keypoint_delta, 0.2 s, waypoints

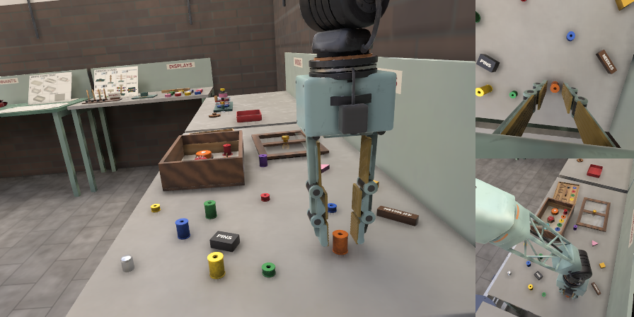R 141 283 468, 0 100 0, 100 0 -1, 43. Base. Camera 328, -3 31 95, 100 9 0

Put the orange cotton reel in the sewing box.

R499502500501500500501500501
